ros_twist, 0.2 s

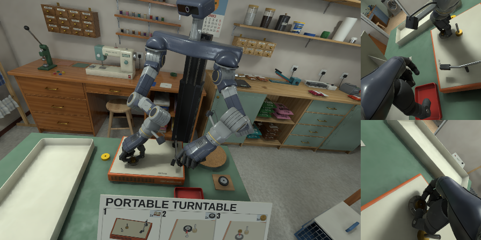R 592 -33 63, 1 0 -100, 72 -70 1, 11, tips 18 28 106, 17 65 108, 6 43 74, -10 40 65, -21 39 59. L 571 210 152, 0 -1 -100, -65 76 -1, 39, tips 15 -10 115, 15 -84 116, 6 -43 74, -10 -40 66, -21 -39 60. Base. Camera 1001 256 634, -80 -21 -56, -35 93 14

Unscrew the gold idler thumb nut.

right_twist: {linear: {x: -0.002, y: 0.000, z: 0.001}, angular: {x: 0.00, y: 0.03, z: 0.01}}
right_gripper: {position: 0.007}
right_thumb: {thumb_x: -0.003, thumb_y: -0.012, thumb_z: 0.001}
right_index: {index_x: 0.002, index_y: -0.010, index_z: 0.001}
right_middle: {middle_x: 0.000, middle_y: 0.000, middle_z: 0.000}
right_ring: {ring_x: 0.000, ring_y: 0.000, ring_z: 0.000}
right_little: {little_x: 0.000, little_y: 0.000, little_z: 0.000}
left_twist: {linear: {x: 0.000, y: 0.002, z: 0.000}, angular: {x: 0.00, y: 0.00, z: 0.00}}
left_gripper: {position: 0.039}
left_thumb: {thumb_x: 0.000, thumb_y: 0.000, thumb_z: 0.000}
left_index: {index_x: 0.000, index_y: 0.000, index_z: 0.000}
left_middle: {middle_x: 0.000, middle_y: 0.000, middle_z: 0.000}
left_ring: {ring_x: 0.000, ring_y: 0.000, ring_z: 0.000}
left_little: {little_x: 0.000, little_y: 0.000, little_z: 0.000}
cmd_vel: {linear: {x: 0.000, y: 0.000}, angular: {z: 0.00}}
